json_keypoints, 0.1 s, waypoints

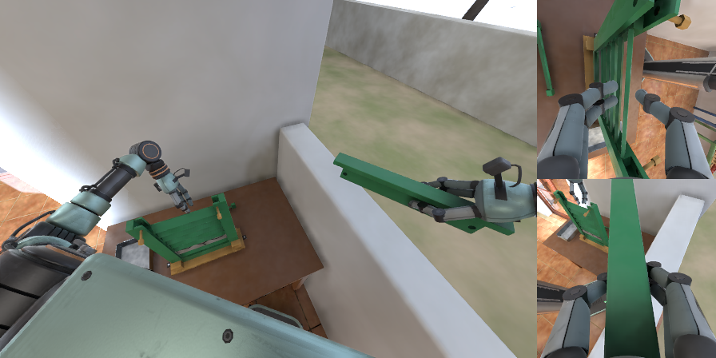R 441 -236 638, 25 70 -67, 94 -34 0, 14, tips 0 -15 145, 12 17 146, -12 17 146. L 378 425 389, -20 -43 -88, -70 -57 43, 24, tips 0 21 146, 12 -20 146, -12 -20 147. Base. Head 17 50. Camera 127 23 980, 61 19 -77, 29 -96 0
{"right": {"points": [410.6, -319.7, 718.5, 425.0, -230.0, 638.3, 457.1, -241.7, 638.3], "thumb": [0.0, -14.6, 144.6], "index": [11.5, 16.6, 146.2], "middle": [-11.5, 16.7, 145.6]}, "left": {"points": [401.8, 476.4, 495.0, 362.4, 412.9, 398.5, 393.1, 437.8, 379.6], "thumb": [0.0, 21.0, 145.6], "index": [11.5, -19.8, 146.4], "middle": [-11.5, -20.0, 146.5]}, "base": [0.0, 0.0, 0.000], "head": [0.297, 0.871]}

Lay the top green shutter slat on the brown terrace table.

{"right": {"points": [410.7, -320.3, 718.6, 431.7, -232.5, 638.9, 450.5, -239.2, 638.9], "thumb": [0.0, 4.5, 135.6], "index": [11.5, -2.3, 138.2], "middle": [-11.5, 1.5, 139.9]}, "left": {"points": [401.7, 475.8, 495.8, 362.7, 412.3, 399.3, 393.4, 436.6, 380.6], "thumb": [0.0, 20.6, 145.8], "index": [11.5, -20.1, 146.8], "middle": [-11.5, -19.7, 146.8]}, "base": [-0.3, -0.9, 0.000], "head": [0.282, 0.873]}
